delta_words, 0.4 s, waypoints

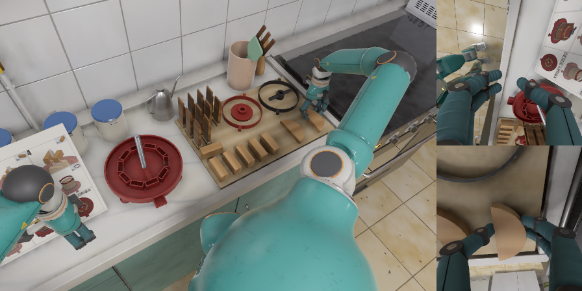R 413 889 806, 8 99 -11, 86 -2 51, 39, tips 0 -28 145, 12 24 146, -12 31 147. L -269 702 261, 4 100 8, -64 -4 77, 22, tips 0 20 145, 12 -19 147, -12 -19 146. Base. Camera 924, 5 81 58, 100 -6 0

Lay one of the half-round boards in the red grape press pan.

R left 29 up 33 near 13 close 15t500526490i500482494m500473492 L right 0 open 1t500500500i500500500m500500500
